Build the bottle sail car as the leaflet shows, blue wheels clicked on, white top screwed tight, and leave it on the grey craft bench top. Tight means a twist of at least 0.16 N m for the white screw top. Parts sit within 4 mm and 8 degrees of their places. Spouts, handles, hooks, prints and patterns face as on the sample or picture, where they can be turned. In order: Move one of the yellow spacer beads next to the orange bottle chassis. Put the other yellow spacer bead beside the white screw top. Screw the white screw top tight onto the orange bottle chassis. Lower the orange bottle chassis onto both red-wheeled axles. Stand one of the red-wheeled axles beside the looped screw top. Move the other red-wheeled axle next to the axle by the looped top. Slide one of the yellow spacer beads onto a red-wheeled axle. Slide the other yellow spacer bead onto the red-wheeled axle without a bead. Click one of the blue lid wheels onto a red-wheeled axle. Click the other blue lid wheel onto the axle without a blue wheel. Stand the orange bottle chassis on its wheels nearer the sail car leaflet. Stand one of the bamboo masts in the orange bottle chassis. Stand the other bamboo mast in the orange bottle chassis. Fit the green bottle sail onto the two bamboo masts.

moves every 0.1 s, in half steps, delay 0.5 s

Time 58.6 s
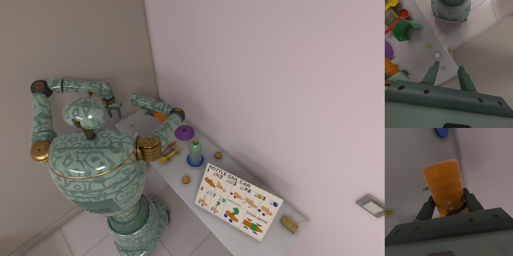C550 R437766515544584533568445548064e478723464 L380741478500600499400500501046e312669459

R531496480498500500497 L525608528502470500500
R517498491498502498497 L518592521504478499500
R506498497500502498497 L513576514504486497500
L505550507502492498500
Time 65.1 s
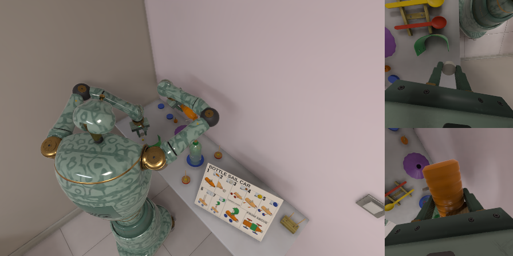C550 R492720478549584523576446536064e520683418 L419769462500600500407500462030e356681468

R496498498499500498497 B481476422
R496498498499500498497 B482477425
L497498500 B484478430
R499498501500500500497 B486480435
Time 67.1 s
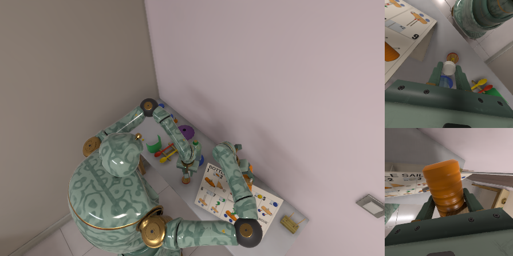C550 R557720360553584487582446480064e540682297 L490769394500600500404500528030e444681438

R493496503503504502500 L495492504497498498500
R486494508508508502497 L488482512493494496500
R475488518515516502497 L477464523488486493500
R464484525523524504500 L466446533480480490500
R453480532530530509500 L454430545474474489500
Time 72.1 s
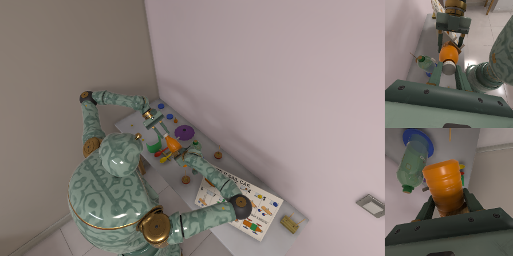C550 R479747415466572560426519435064e542703324 L461724428559566453424525440030e357692465

R500498500502500501497 L501500498522524483500
R500498500502500501497 L501500498545550464500
L501500498558564453500
L498498499560570450500e497506501
L498498499564574447500
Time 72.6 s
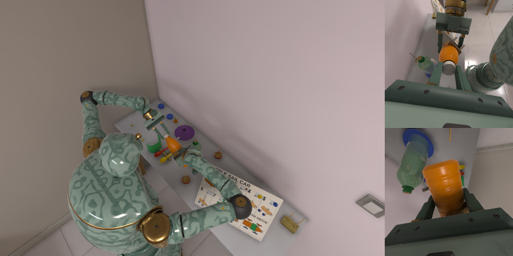C550 R479747415466572560426519435064e542703324 L462725427559566453424525440030e358692466

L501500498567574447500
L501500498567574447500
R499498497501500498497 L500500500566574448500
L498500499564574447500
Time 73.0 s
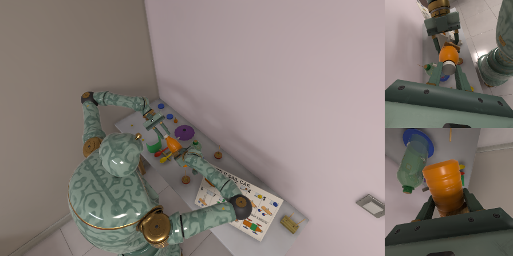C550 R479747415466572561426519436064e542703323 L462725427559566453420554474030e358694466

R498498499500498500497 L498500499567574447500
R498498499500498500500 L500498500566572448500
L500498500566574448500
L501500498567574447500e503508502
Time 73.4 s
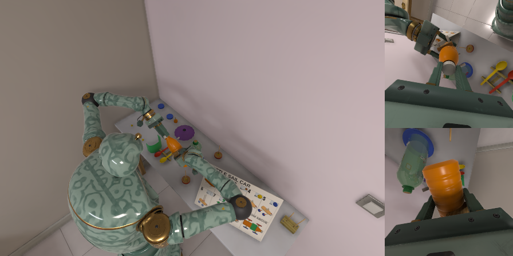C550 R479747415465572561426519436064e542703323 L462725427559566453445575536030e358696466

R500500500500498500497 L498500499567574447500
L498498499567572447500
L500500500566572448500
R501500498499500497497 L500500500566574448500e503508502
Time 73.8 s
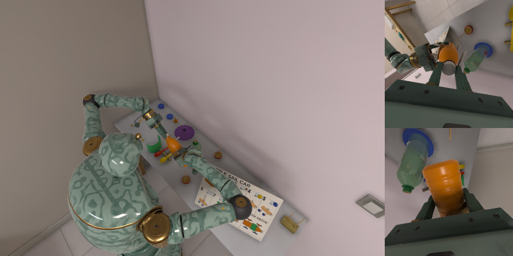C550 R479747415465572561426519435064e542703323 L462725427559565453505555583030e359699467

R501500498499500497497e499490502 L498500499566574448500
L498498499566574448500
R498500499500500500500 L498498499566574448500
L498500499566576448500
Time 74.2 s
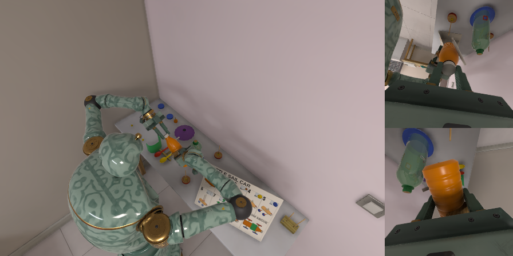C550 R479747415465571561426519435064e542703323 L462725427559566453567492573030e359701467

R501500498500500500497 L498498499566576448500
R501500498498500499497 L498498499567574447500e497508501
L498498499565574446500
L498498499564574447500
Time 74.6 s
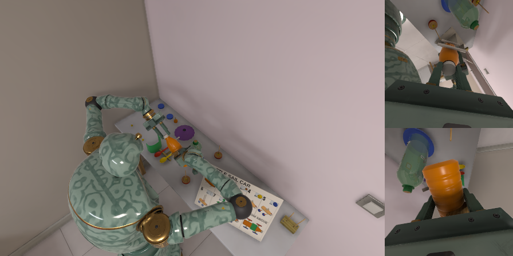C550 R479747415466572561426519435064e542702323 L462725427559566453578440515030e360703467

L498498499566574448500
R501500498500500500497 L498498499561568453500
L498498499551558458500
L497498501532536475500
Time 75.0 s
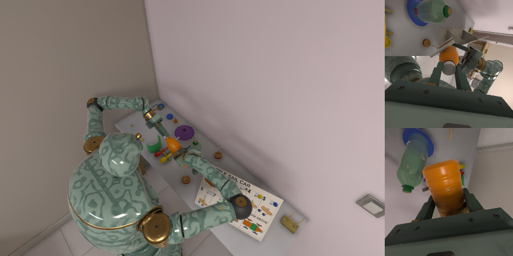C550 R479747415465572560426519435064e542702324 L462725427559566453539426446030e361706468

L497498501512514491500
hold
R501500498500500500497
R501500498500500500497 L497498501500500500510
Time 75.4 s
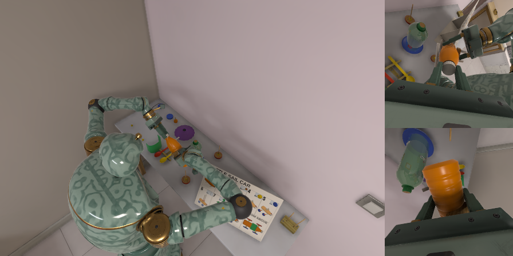C550 R479747415465572560426519435064e542702324 L462725427559566453478457412030e362709468

R501500498500500500497
hold
R498498499500500500497
R498498499500500500497 L501500498495496504500
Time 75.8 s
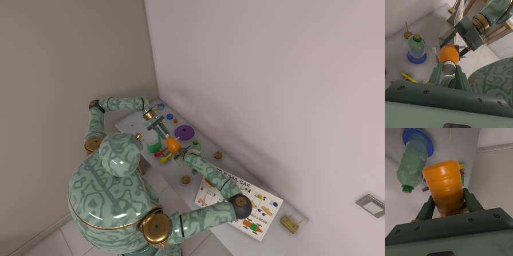C550 R479747415465572560426519435064e542702324 L462725427559566453459474413030e362710468

R500498500500500500497 L501500498478476517500e496488500
R500498500500500500497 L498500499456452534500
R498498499500500500497 L498498499443436545500
R498500499500500500497 L498498499436428553500
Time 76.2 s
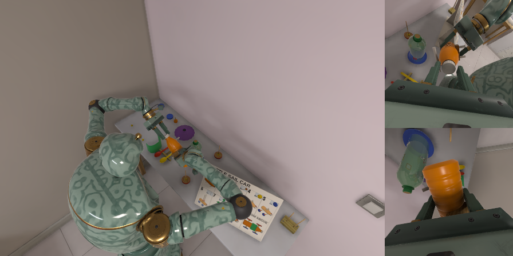C550 R479747415465572560426519435064e542702323 L462725427559566453459474413040e362710468

R500500500500500500497 L500498500435426554500
R500500500500500500497 L500500500433424553500
R498498499500500500497 L498500499433424553500
R498498499502500501497 L498500499433426553500
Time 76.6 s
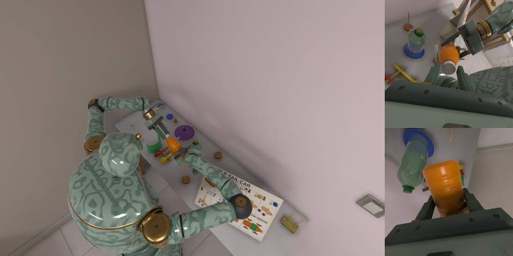C550 R479747415465572560426519435064e542702323 L462725427559565453478456413040e361708468

R498498499502500501497 L500498500432426555500e498480499
R501500498500500500497 L500498500434426556500
R501498498501500498497 L500498500435424554500
L499500497435426554500
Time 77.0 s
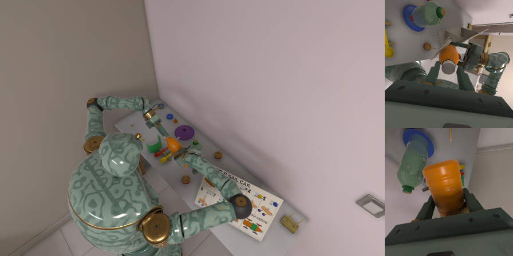C550 R479747415465572560426519435064e542702324 L462725427559565453542425449040e360706468

R498498499500500500497 L499500497433426553500
R500500500500500500497 L498498499433424553500
R500500500 L498498499432424555500
R498500499500500500497 L498500499432426555500
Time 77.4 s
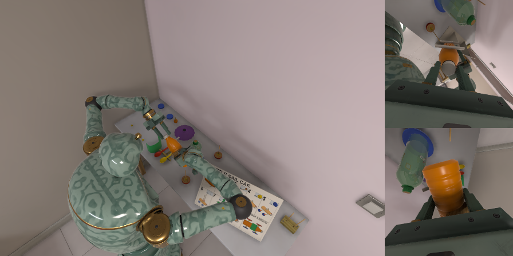C550 R479747415465572560426519435064e542702323 L462725427559566453579442519040e360703467

R498498499500500500497 L500500500433426553500
R500498500500500500497 L500500500433426553500e498482499
R498498499500500500497 L500498500433424553500
R499500497500500500497 L498498499433424553500
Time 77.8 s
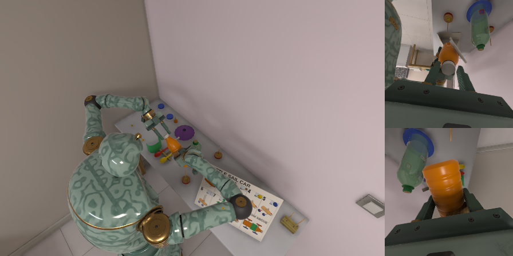C550 R479747415466572561426519435064e542702323 L462725427559566453565496576040e359701467

R500500500500500500497 L499498497433426553500
R500500500500500500497 L499500497433426553500
R498498499500500500497 L500500500433426553500
R499498497500500500497 L500500500433426553500
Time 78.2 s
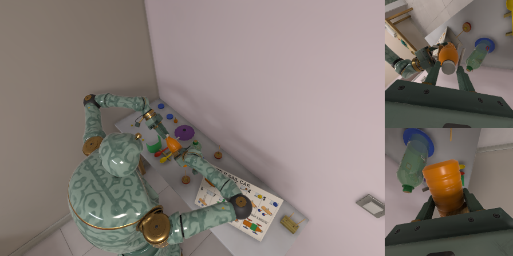C550 R479747415466572561426520435064e542702323 L462725427559565452508554584040e359698467

R500498500500500500497 L500498500433426553500e500480496
R500500500500500500497 L498498499435426554500
R498500499500500500497 L498498499440430550500
R498498499500500500497 L498500499447442543500
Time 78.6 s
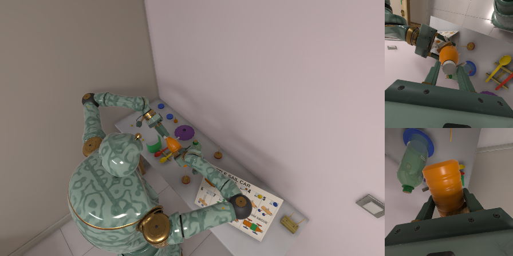C550 R479747415466572560426519435064e542702324 L462725427559565453446576537040e358696466

R500498500500500500497 L500498500468464525500
R500498500500500500497 L500498500488486509500
R499500497500500500497
R499500497500500500497 L499500497500500500486
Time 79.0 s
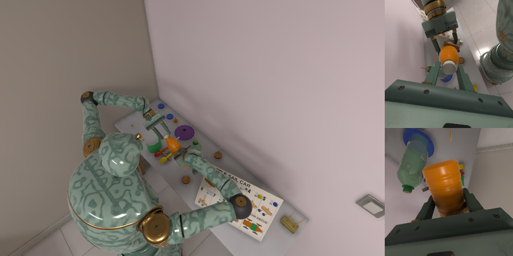C550 R479747415466572560426519435064e542702324 L462725427559565453419548465040e358692466

R500500500500500500497
hold
hold
R498498499 L500500500505506496494
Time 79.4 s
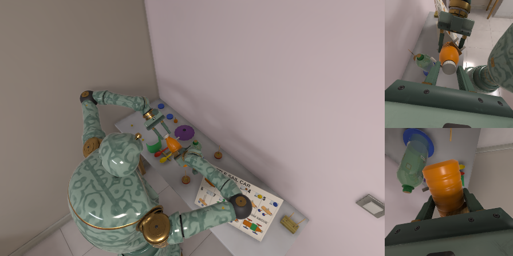C550 R479747415466572560426519435064e542702324 L462725427559566453427519435040e358691465

R498498499500502500497 L500500500522526483500
R498498499500500500497 L498500499541548466500
R500498500500500500497 L499500497557564455500
L499500497564572447500
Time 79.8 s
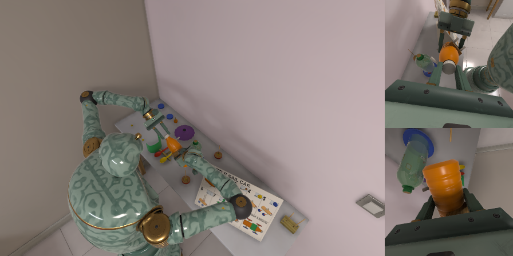C550 R479747415466572560426519435064e542702323 L462725427559566453427519434030e358691465

L499500497567574447500
L498500499567574447500e500506500
R498500499500500500497 L498500499567576447500
L500500500567576447500
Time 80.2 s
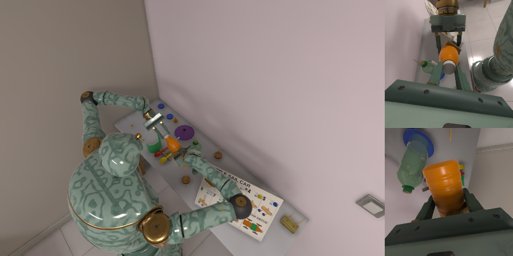C550 R479747415466572560426519435064e542702324 L462725427559565453420543459030e358692466

R501500498500500500497 L501500498567574447500
R500498500500500500497 L500500500569574448500
R498498499500500500497 L498498499569574448500
L498500499569576448500
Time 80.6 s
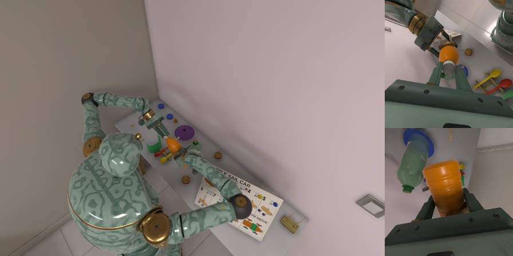C550 R479747415466572560426519435064e542702324 L462725427560565453441575530030e358695466

L498500499567574447500
L500500500568574445500e500504500
L501498498569576443500
R498500496496498502500 L499498497571578444500
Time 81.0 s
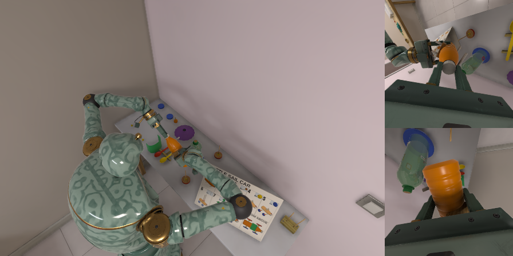C550 R479747415466572561426519435064e542702323 L462725427559565453501558581030e359698467

R499500497496498502497 L498500499570576446500
R498500499498498503497 L500500500568576445500
R498500499 L498498499568578445500
L498498499568578445500
